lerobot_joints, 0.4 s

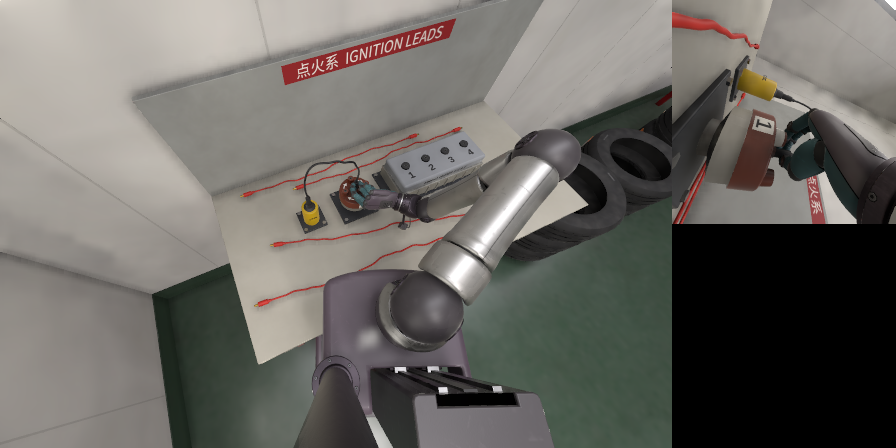R joints 43 77 20 104 -111 -73 -67, 479 73 120, 80 58 -14, -54 80 24, 6, tips 6 36 122, 22 54 124, 6 60 126, -10 43 56, -22 42 51. Torso joints 822. Base. Camera 1 151 836, 43 -1 -90, -2 -100 0
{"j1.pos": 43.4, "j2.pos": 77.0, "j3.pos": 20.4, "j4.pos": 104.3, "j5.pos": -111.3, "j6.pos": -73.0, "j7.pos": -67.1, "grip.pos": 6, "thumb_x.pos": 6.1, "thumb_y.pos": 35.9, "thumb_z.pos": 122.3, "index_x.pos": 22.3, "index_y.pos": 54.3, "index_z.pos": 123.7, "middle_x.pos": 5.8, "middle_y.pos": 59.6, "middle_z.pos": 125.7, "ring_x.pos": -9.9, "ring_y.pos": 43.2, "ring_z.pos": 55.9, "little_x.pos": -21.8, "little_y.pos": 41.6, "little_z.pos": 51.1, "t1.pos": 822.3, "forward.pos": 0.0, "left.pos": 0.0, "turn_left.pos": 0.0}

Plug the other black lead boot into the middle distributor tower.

{"j1.pos": 43.2, "j2.pos": 71.3, "j3.pos": 20.8, "j4.pos": 109.3, "j5.pos": -109.4, "j6.pos": -65.5, "j7.pos": -77.8, "grip.pos": 0, "thumb_x.pos": 23.5, "thumb_y.pos": 86.7, "thumb_z.pos": 85.5, "index_x.pos": 17.7, "index_y.pos": 29.7, "index_z.pos": 109.7, "middle_x.pos": 3.8, "middle_y.pos": 28.6, "middle_z.pos": 105.2, "ring_x.pos": -10.2, "ring_y.pos": 42.6, "ring_z.pos": 56.2, "little_x.pos": -21.4, "little_y.pos": 41.5, "little_z.pos": 51.2, "t1.pos": 821.8, "forward.pos": -0.1, "left.pos": -0.1, "turn_left.pos": 0.0}
